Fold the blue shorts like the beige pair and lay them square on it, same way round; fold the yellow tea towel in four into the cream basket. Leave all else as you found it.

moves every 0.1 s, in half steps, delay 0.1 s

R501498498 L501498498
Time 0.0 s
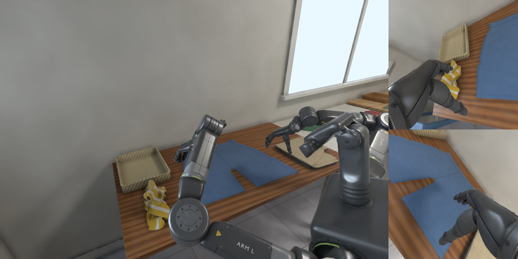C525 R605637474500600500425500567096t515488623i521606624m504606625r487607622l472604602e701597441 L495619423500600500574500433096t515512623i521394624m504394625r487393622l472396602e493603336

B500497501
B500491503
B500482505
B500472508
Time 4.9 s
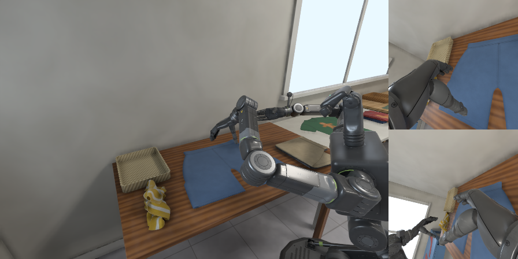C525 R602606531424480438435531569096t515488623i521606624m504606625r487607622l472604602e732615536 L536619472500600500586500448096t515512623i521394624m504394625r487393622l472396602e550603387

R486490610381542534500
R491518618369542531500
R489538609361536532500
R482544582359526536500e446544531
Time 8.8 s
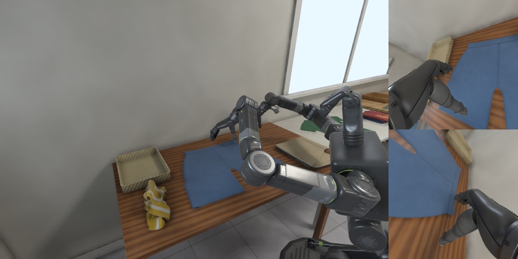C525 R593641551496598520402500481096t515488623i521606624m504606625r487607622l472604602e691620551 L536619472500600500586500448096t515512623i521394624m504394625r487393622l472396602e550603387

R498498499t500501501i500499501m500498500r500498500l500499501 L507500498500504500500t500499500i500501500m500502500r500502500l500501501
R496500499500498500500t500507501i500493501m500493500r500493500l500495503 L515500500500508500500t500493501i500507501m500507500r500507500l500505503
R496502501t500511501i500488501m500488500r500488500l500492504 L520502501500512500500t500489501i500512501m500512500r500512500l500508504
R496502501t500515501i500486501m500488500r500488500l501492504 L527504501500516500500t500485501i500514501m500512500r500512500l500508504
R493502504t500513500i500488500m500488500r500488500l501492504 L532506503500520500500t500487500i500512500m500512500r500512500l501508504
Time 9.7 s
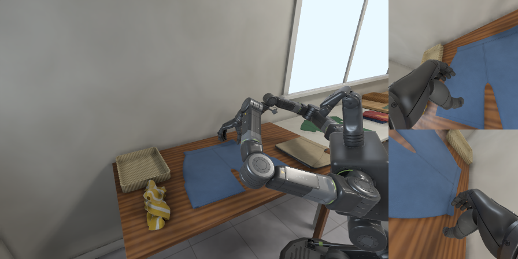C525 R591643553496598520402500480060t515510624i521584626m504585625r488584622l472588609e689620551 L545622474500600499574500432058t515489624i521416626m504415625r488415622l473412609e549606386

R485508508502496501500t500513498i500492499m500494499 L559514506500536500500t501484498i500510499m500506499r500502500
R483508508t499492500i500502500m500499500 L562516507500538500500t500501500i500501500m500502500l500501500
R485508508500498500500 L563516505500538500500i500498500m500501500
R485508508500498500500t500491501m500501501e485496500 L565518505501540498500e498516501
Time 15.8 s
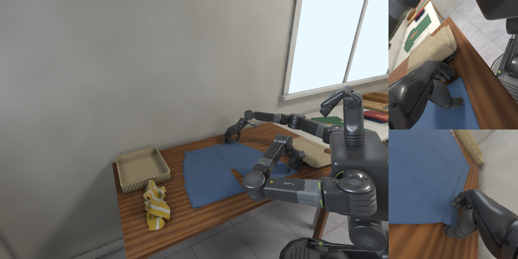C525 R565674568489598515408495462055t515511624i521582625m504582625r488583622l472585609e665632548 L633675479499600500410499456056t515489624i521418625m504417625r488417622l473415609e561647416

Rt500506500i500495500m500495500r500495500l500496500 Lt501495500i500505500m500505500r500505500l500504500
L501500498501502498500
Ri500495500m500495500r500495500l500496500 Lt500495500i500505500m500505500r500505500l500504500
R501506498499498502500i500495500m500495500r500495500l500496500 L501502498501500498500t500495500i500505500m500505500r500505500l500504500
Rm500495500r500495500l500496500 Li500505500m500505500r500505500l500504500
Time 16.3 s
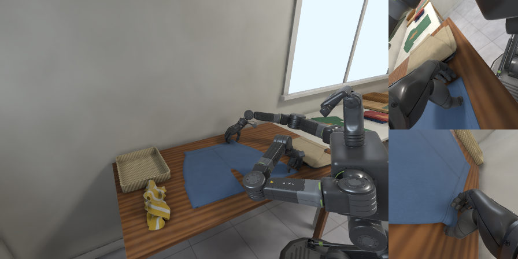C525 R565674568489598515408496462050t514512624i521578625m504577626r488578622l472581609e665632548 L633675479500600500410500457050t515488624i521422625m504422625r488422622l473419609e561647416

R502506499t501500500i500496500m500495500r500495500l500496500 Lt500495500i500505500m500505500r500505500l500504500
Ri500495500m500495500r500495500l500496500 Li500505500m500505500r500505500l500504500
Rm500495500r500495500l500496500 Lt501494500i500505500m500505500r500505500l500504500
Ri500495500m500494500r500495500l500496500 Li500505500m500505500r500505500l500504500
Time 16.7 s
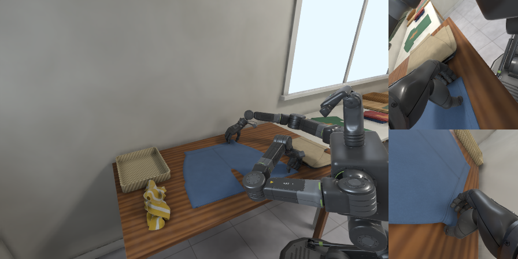C525 R565674568488598515408495461045t514513624i521575625m504571626r488572622l472576609e665633548 L633675479499600500410499456043t514487624i521429625m504429625r488429622l472424609e561647416

Ri500495500m500494500r500495500l500496500 Lt500494500i500505500m500505500r500505500l500504500
Ri500495500m500494500r500495500l500495500 Lt500493500i500505500m500505500r500505500l500505500
Ri500494500m500494500r500495500l500495500 Li500505500m500505500r500505500l500505500
Ri500494499m500494499r500495500l500495500 Lt501492500i500506500m500505500r500505500l500505500
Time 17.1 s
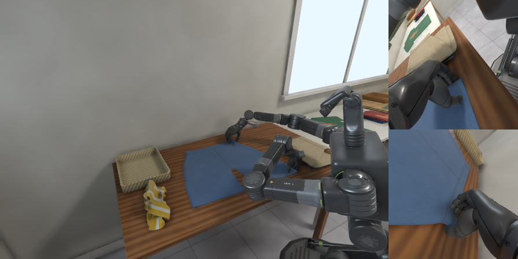C525 R565674568488598514408495461040t514513624i521572626m504564626r488565622l472570609e665633548 L633674479499600500410499456034t514485625i521435626m504435625r488435622l472430609e561647416

Ri500493499m500494499r500495500l500494500 Lt501492500i500506500m500505500r500505500l500506500
Ri500493500m500495500r500495500l500494500 Lt501497500i500506500m500505500r500505500l500506500
Ri500495500m500495500r500494500l500494500 Li500506500m500505500r500505500l500506500
Ri500494500m500495500r500494500l500494500 Li500506500m500505500r500505500l500506500
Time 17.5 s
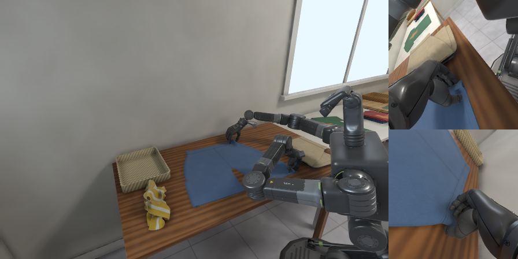C525 R565674568488598514408494461034t514513624i521567626m504557625r488559622l472563610e665633549 L633674479499600500410499456025t514482625i521442626m504441625r488441622l472437610e561647416

Ri500497499m500495500r500494500l500494500 L501502498i500507500m500505500r500506500l500506500
Rm500495500r500494500l501494500 Li500507499m500505500r500506500l500506500
Rm500495500r500494500l501494500 Li500507498m500506500r500506500l501506500
Rt501514499i500493499m500498499r500500499l500499500 Lm500506500r500505499l501506500
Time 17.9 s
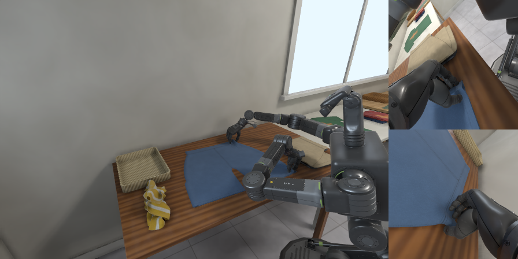C525 R565674568488598514408494461030t514513624i521566626m504551626r488551622l472555610e665633549 L633674479500600500410500456020t514483625i521449626m504447626r488448622l472445610e561647416

Rt503531493i499483495m500495496l500500499 Lt501485498i499504499m500502499
Rt505546485i499475491m501491494r500501500l500500499 Lt503467491i498512494m500506496
Rt505540483i499475490m501489495r500498500l500497500 Lt505454482i497520489m501509494
Rt502527487i499481492m501489495r500496500l500496500 Lt506458480i496520489m501511494
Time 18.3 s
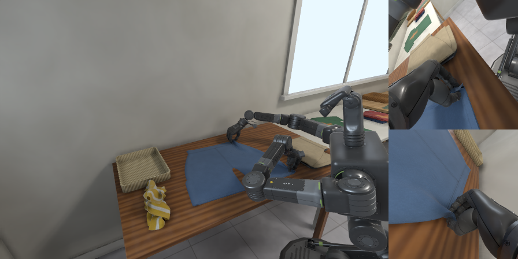C525 R565675568488598514408494461000t518538620i521555623m505546623r488551621l472553609e665633549 L633675479500600500410500456003t514472623i521455624m504452625r488453621l473451610e561647416

Rt502528486i499480491 Lm501512494
Rt502529485i500478491m501489494 Lt507460480i496521488m499513494
Rt502530484i499476490 Lt507459479m501512493
Lt507458479
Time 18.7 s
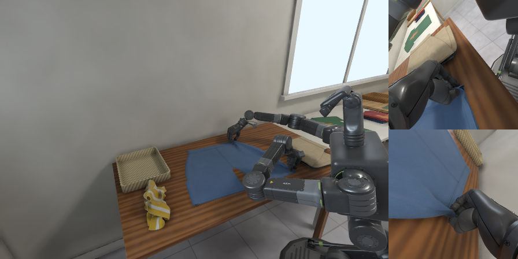C525 R565674568488598514408494461000t518540621i521555624m504545624r488547621l472549609e665633549 L633674479500600500410500456000t514468623i521455624m504454625r488453621l473451610e561647416

Rt502531483i498475488 Lt507458478
Ri498475488
Rt503532483
hold
Ri498474487
hold
Rt503533481
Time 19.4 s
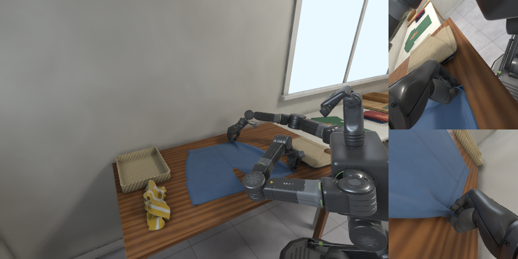C525 R565674567488598514408494461000t518539622i521553626m504545625r488547621l472549609e665633549 L633674479500600500410500456000t513466623i521454624m503453625r488453621l473451610e561647416

Ri498474487
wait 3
R502504501 L499496498
R500502500 L497488497499500502500
R500496500 L495476495
R501490498 L496466493499502504500
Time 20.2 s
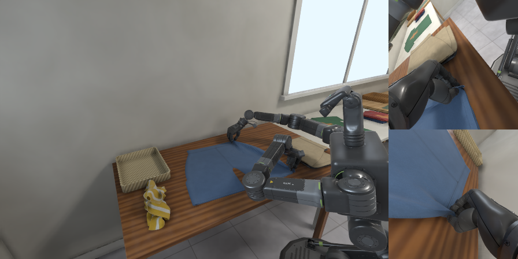C525 R565674568488598514408494461000t518539622i521553626m504545625r488547621l472549609e665633549 L633673479499600500410499456000t513465623i521453625m503453625r488453621l473451610e561647416

R499482498 L494458492497502503500
R499476496 L492452492497502503500e494460507
R497472495t501527487i498478490m501491495 L486448490499502504500
R497472495t500520491i498482492m501493496 L482442489498502506500
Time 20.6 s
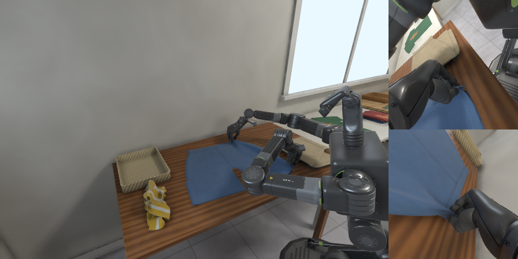C525 R565671568488598514408495461000t518539622i521553626m504545625r488547621l472549609e665632549 L631665478497600498410497457000t513465623i521453625m503453625r488453621l473451610e560641417

R495472495t499513495i499486494m500495497 L480442488
R495474495499502502500t499513495 L480442488i496524487
R495476495 L476444487499502502500
R495476495 L475444487
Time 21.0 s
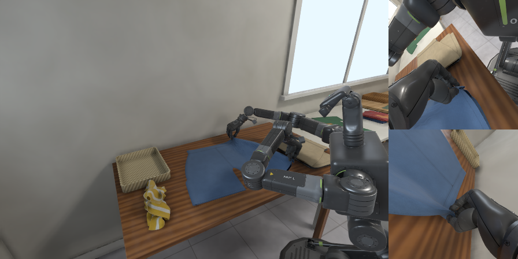C525 R564666567488598514408494462000t519539622i522553626m503545625r488547621l472549609e664630548 L627654476495600498409494458000t513465623i521453625m503453625r488453621l473451610e558634417

R495476495498500501500 L473446486499502504500
R495476495 L471448486
R495478495499500502500 L471450486
R494478492499502502500 L469452485498500501500
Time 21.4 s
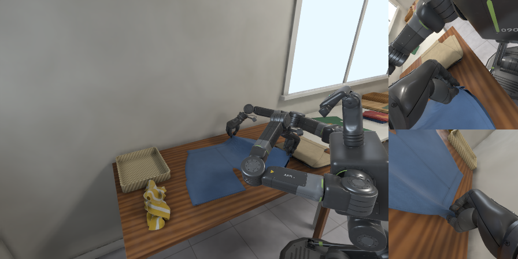C525 R563662567487598513408493462000t519539622i522553626m503545625r488547621l472549609e663628548 L621644474493600497409493459000t513465623i522453625m503453625r488453621l473451610e557627415

R494478492499502502500 L467454483498500499500t507461479
R494478492e492486498 L465452482501502498500
R491480494 L464454482503502497500
R489480493 L461456483504502495500
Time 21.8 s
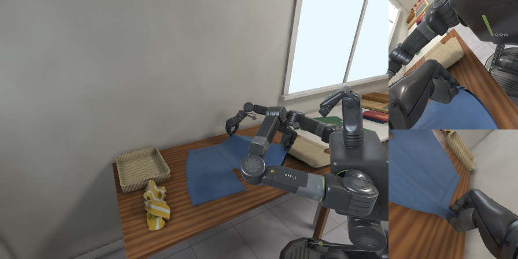C525 R561658566486598513407492463000t519539622i522553626m503545625r488547621l472549609e662627548 L615635471494600497409493460000t513464623i522453625m503453625r488453621l473451610e555623412

R490480491500502500500 L459458483502500494500e488488474
R489480493 L458460480502500494500e487478465
R489480493 L456460480502502494500e484468458
R490482491 L456462480504502495500e487476463
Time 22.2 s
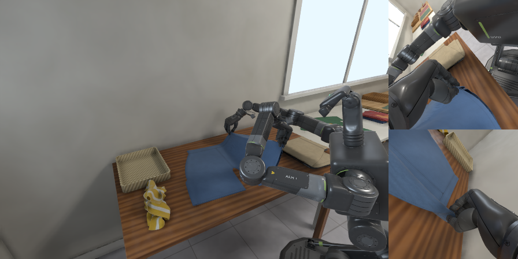C525 R559655565486598513407492464000t519539622i522553626m503545625r488547621l472549609e660624547 L607627468498600499408497460000t513464623i522453625m503453626r487453621l473451610e553620407

R488482491 L453466481
R488480492 L453466481501502498500
R489482493 L457472482
R489484493 L461476483
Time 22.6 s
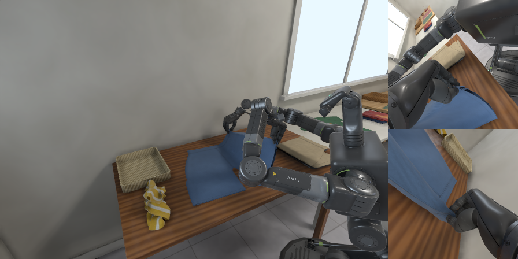C525 R556652564486598513407492464000t519539622i522553626m503545625r488547621l472549609e657623546 L597621465500600500408500462000t513464623i522452625m503453626r487453621l473451610e551617401

R489486493 L465480484
R491488494 L471484486499502502500
R495490496 L478486490
R497492497 L486490492
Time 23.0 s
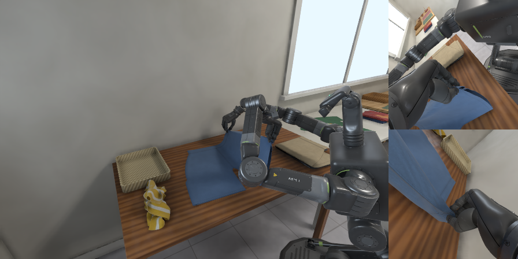C525 R554650563486598513407492464000t519539622i522553626m503545625r488547621l472549609e654621545 L591617462500600500407500463000t513464623i522452625m503453626r487453621l473451610e550615398

L491494494
hold
hold
hold
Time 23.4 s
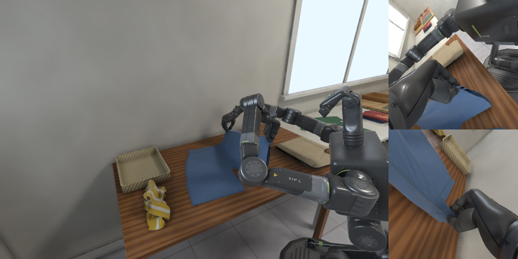C525 R554649563486598513407492464000t519539622i522553626m503545625r488547621l472549609e654621545 L589617462500600499407500463000t513464623i522452625m503453626r487453621l473451610e550615398

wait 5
B504505500
B512515500
L497498495 B522527499
B531537499
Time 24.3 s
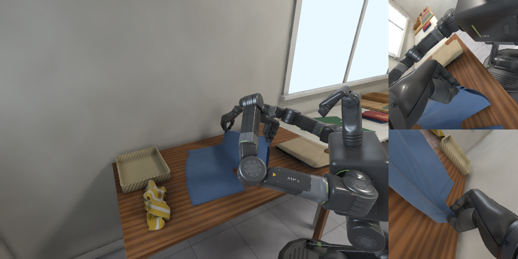C525 R551649562485598513407491464000t519539622i522553626m503545625r488547621l472549609e651621544 L586616461499600499407499463000t513464623i522452625m503453626r487453621l473451610e547615397

B537544500
B540548500
B539548499
B536544499
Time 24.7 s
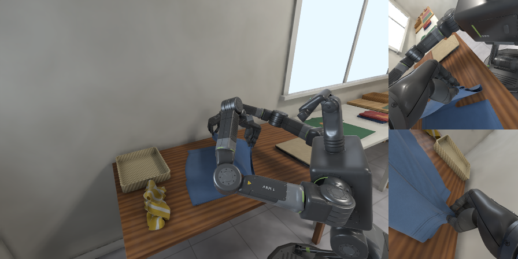C525 R526649553486598513407492464000t519539622i522553626m503545625r488547621l472549609e629621536 L561617452500600499407500463000t513464623i522452625m503453626r487453621l473451610e526615389

B531538499
B525530500
B516519500
B506508500
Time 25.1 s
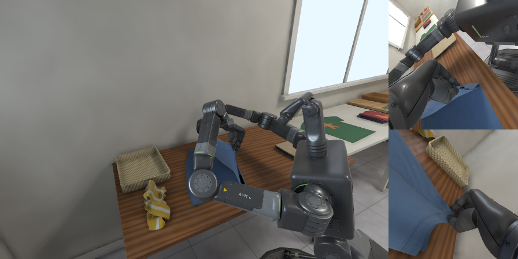C525 R509649547486598513407492464000t519539622i522553626m503545625r488547621l472549609e611621530 L543617446500600500407500463000t513464623i522452625m503453626r487453621l473451610e506615383

hold
R508496502499502502500
hold
hold
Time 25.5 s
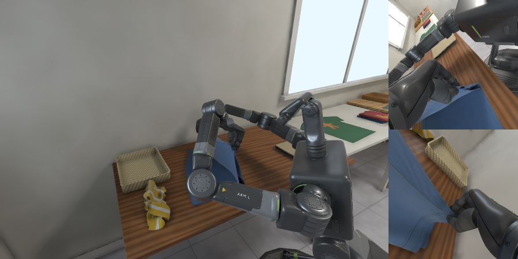C525 R509648547486598513407491465000t519539622i522553626m503545625r488547621l472549609e609621529 L544616446499600500407499463000t513464623i522452625m503453626r487453621l473451610e504615382

hold
hold
hold
hold
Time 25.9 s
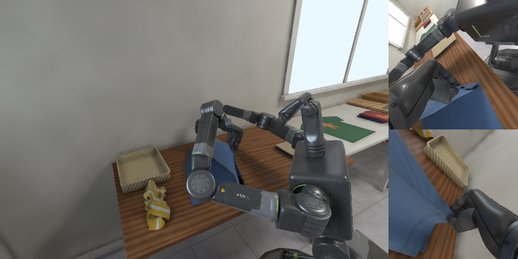C525 R508649547486598513407491465000t519539622i522553626m503545625r488547621l472549609e608621529 L543617446500600499407500463000t513464623i522452625m503453626r487453621l473451610e504615382

hold
hold
hold
hold
hold
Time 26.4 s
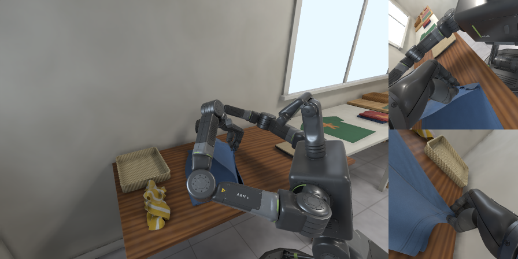C525 R508649547486598513407491465000t519539622i522553626m503545625r488547621l472549609e608621529 L543617446500600499407500463000t513464623i522452625m503453626r487453621l473451610e504615382

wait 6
R499498496 L495500495
R497500495502500499500 L488502492501500498500
R495502495503500497500 L478506490502500494500
R493502494504502495500 L473508486504500493500
R491504494504502493500 L467514485504500493500
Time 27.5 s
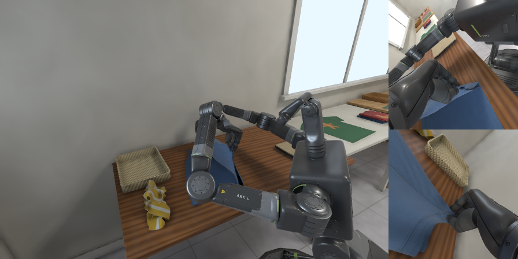C525 R508650547487598514407493465000t519539622i522553626m503545625r488547621l472549609e607621528 L541617445501600500407501463000t513464623i522452625m503453626r487453621l473451610e503616381

R489506493506502491500 L461518483504502493500
R488510492508502492500 L455522482505502491500
R486510492509502490500 L454524479505500489500
R486512492507502489500 L454528479505500489500
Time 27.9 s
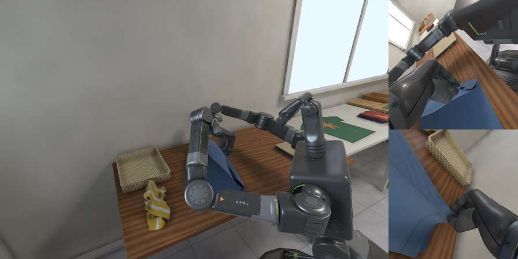C525 R506651546492598518406499466000t519538622i522553626m503545625r488547621l472549609e603620527 L533621443507600503407507464000t513464623i522452625m503452626r487453621l473451610e501622376

R486510492507502489500 L454530479505500489500
R488512492506502491500 L453534481505502491500
R488510492506502491500 L457534482503502490500
R488512492506502491500 L459538483503502490500
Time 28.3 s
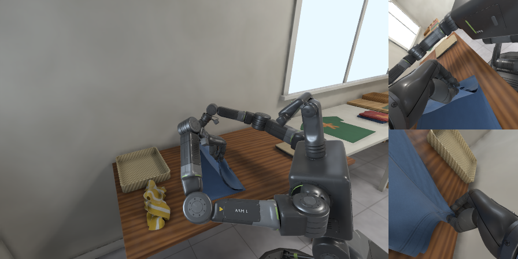C525 R503654545499598522406507467000t519538622i522553626m503545625r488547621l472549609e598619524 L524627439515599506408516465000t513464623i522452625m503452626r487453621l473451610e500629371

R488512492506502491500 L461540483505500491500
R489514493506502491500 L461544483505500491500e500528477
R489512493506502491500 L463544484505500491500e501526480
R491514494506502491500 L465546484503502490500e502526484
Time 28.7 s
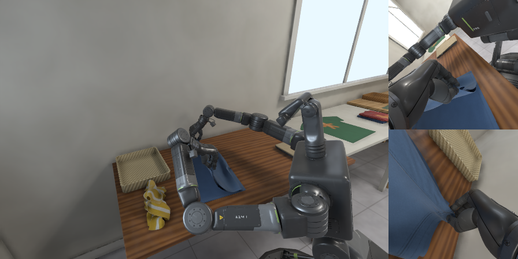C525 R500657544506596526406514469000t519538622i522553626m503545625r488547621l472549609e593619520 L516636437521597508409523466000t513464623i522452625m503452626r487453621l473451610e500635366

R491514494506502491500 L469546485503502490500e504528486
R491516494506504491500 L470548488503502490500e502520484
R491516495506504491500 L470550488505500491500e501512480
R491516495505502491500 L473552486505500491500e503516482
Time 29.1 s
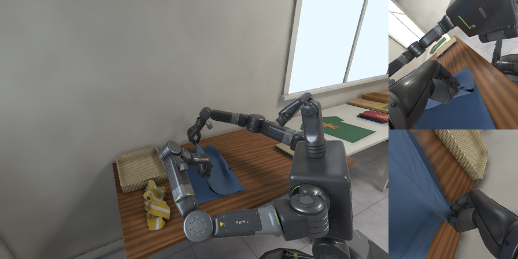C525 R498661543512595530406521471000t519538622i522553626m503545625r488547621l472549609e588619517 L510645434528595510410530468000t513464623i522452625m503452626r487453621l473451610e501640363

R493518496505502491500 L475554487505500491500e505524489
R493520494505502491500 L478556490503500490500
R495520496506502491500 L481554493502500492500
R497518495504502493500 L487550494502500494500
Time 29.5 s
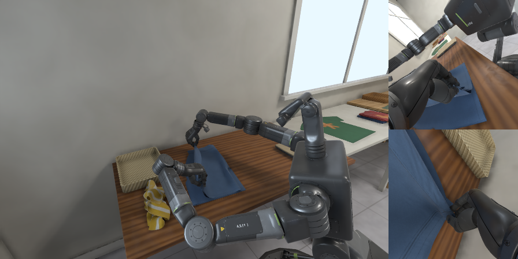C525 R496665543518593532407527474000t519538622i522553626m503545625r488547621l472549609e582619511 L505656432535593513413537469000t513463623i522451625m503452626r487453621l473451610e502644359

R499518496504502495500 L489544493502500494500
R501516498 L493540494
R501514498502500499500 L495532496501500498500
R502508499501500498500 L499524498501500498500
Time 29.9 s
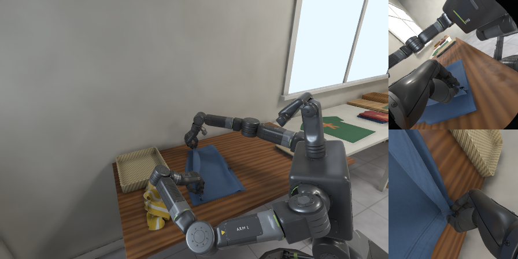C525 R495668542522591534408532476000t519538622i522553626m503545625r488547621l472549609e578620507 L502666431539591514414541469000t513463623i522451625m503452626r487452621l473451610e503649359

R502506499501502498500 L499516498
L501508498
hold
hold
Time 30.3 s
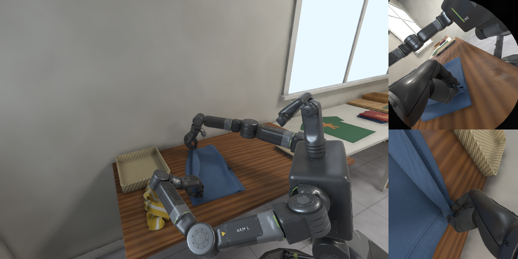C525 R495670542524591534409533476000t519538622i522553626m503545625r488547621l472549609e576621505 L501670431540591514415542469000t513463622i522451625m503452626r487452621l473451610e503651359

Rt499518493i497484494m502495497
Rt500522490i497482492m502494496
Rt500518492i498485493m501497497r500503501l499503501 Lt506467483i497521489m502510494r500498501l499498500
Rt498502499i501503500m498511501r499513502l497512502 Lt504488495i499502498m501493499r500491501l497487502
Rt497482502i501520500m499523501r499530502l498523502 Lt502514501i500479501m500480500r499474501l498474501
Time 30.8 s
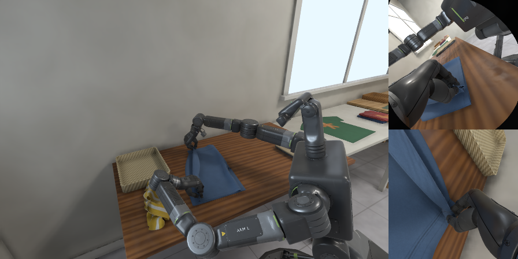C525 R495670542524591535409533476000t519539622i520553626m506546625r488547622l472550609e576621505 L501670431540591514415542469000t513462622i522451625m503452626r487452622l473450610e503651359

R505498497499498502500t496475502i501524499m499527501r499528500l501527500 Lt502524502i500473500m500472499r499473500l501474499
R505496497t498477502i500521499m500517500r501518498l502518499 Lt501529503i499477499m501477499r501481499l502485499
R505496497499498504500i500510499m500512499l502510498 L502496501t500514501i499487499r501491499l502491498
Rt500496501l501504499 L500496500m501496500
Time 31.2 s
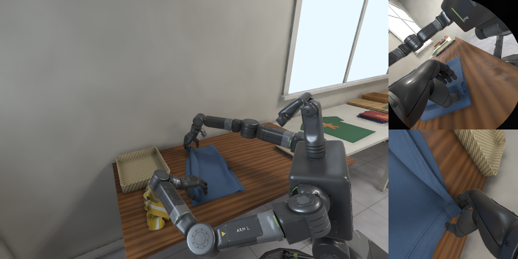C525 R495670543523591535409532476042t515518624i521576626m504573626r487578622l471578610e577621506 L501670431540591514415542469043t515482624i521425626m503424625r487424622l472423610e503651359

R503496497499500504500 L500494500t500499500
R503494497496500505500t500501500 L499494498l500499500
R503492497495498511500 L499492498499500502500m500501500
R502492499494496513500 L497492497498500506500
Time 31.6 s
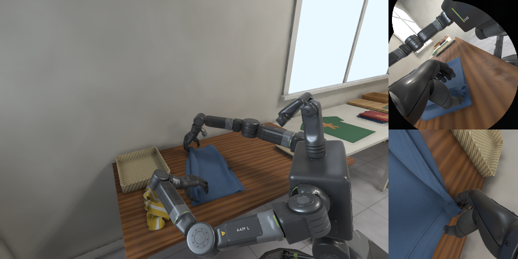C525 R494670542521592534408530475050t515514625i521580625m504579625r488579622l472582609e579621508 L501669431540591514415542469051t515486624i521420625m504420625r487421622l473418609e503651360

R501490498496494515500 L497488497498500508500
R497486495495494517500 L493486496498498508500
R496484493497494520500 L491484495497498510500
R493484494496494522500 L487482494497498512500
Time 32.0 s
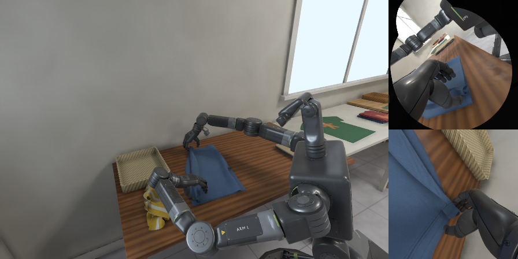C525 R493668542510594531406520471050t515515625i521580625m504579625r488580622l472582609e584623514 L499668430536592513413538468050t515486624i521420625m504421625r487420622l472418609e503649359

R491482494498494524500 L484480491494498513500
R489478493499494525500e527506522 L480476490494496515500e490464497
R488476491499492525500e526504519 L480472490494496515500e489454495
R491474489499492525500 L479468492493496517500e491452495
